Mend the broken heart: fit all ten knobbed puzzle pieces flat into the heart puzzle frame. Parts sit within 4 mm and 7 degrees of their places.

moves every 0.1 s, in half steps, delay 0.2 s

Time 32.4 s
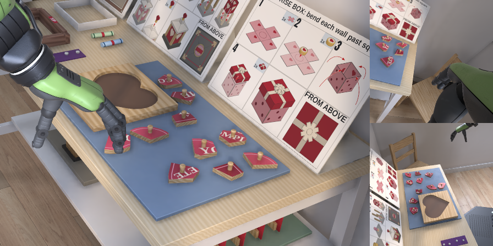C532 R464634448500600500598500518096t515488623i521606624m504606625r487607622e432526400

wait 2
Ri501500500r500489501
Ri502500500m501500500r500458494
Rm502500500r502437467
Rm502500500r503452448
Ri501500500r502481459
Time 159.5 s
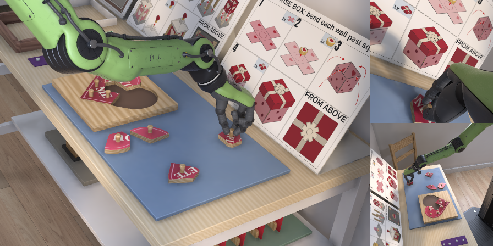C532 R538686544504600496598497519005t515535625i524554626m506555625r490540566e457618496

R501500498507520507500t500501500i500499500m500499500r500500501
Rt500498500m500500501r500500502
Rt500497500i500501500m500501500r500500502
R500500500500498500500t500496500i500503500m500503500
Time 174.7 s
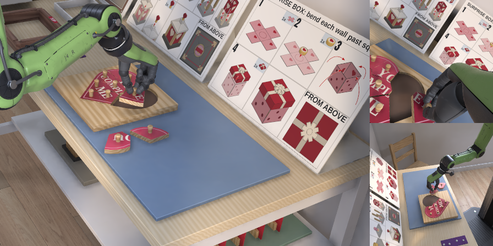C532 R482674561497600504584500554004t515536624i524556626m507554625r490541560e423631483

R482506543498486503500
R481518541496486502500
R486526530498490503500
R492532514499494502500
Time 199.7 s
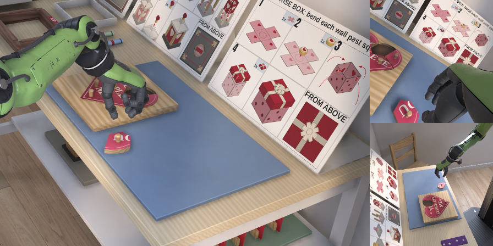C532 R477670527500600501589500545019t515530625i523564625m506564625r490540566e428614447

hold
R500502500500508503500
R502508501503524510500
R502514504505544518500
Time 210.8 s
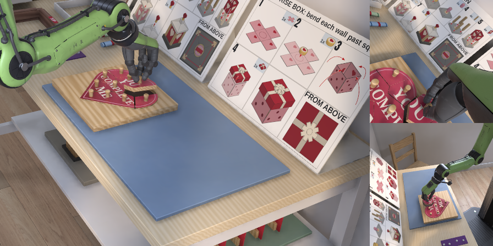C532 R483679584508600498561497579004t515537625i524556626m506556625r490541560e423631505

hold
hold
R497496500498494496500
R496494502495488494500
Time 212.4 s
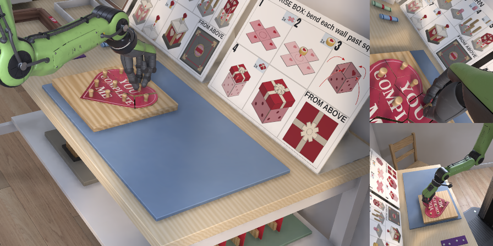C532 R484684583513599495553497585004t515537625i524556625m506556625r490541560e423631505

R500502500500500500500
hold
Rt500503499
R500500500t500501500i500499500m500499500
Rt500499500i500501500m500501500
R500498500t500498500i500502500m500502500
R500494500t500501500i500501500m500501500
R500478497t500499500i500501500m500501500
R499460494502504501500t500494500i500506500m500506500r500500501
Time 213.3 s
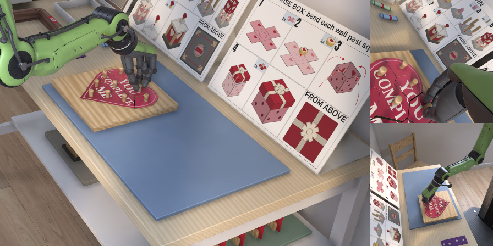C532 R484683583513599495553497584007t515535625i524558626m506557625r490541560e423631505

R495438477502512504500t500488500i500511500m500512500r500499503
R487420456503520510500i500510500r500499504
R482416443505528511500r500499504
R481420440506530512500
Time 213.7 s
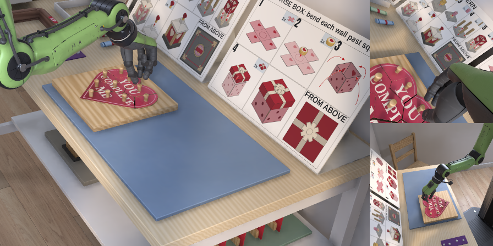C532 R483674580511599496558497581023t515528625i524566626m506566625r490541562e423632501

R483432444505528511500m501500500
R487444456503524510500r500500501
R490458469503520507500
R495472477502514504500
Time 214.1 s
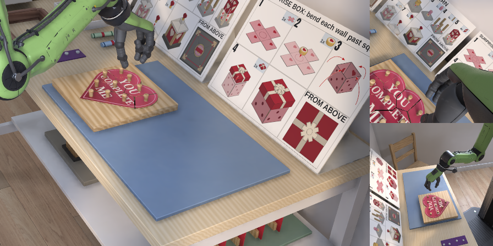C532 R479658568503600499573499568030t515524625i524569626m506569625r490540565e424631492

R496486488500508503500
hold
R500498500
hold
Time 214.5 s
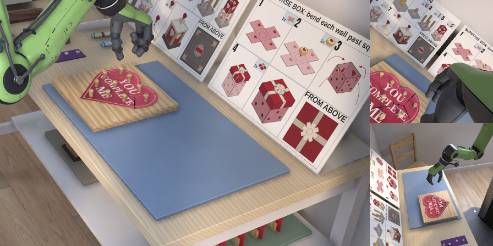C532 R477653564500600500579500561030t515524625i524569626m507569625r490540566e425631489

R500500500
hold
hold
hold
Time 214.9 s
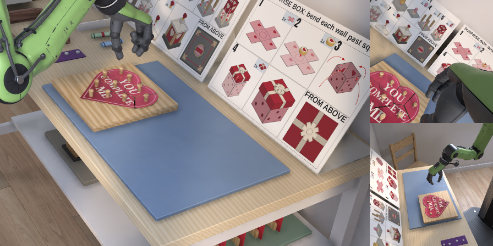C532 R477653564500600500579500561030t515524625i524569626m507569625r490540566e425631489

hold
hold
hold
hold
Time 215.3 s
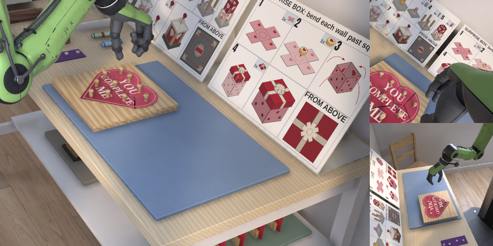C532 R477653564500600500579500561030t515524625i524569626m507569625r490540566e425631489

done
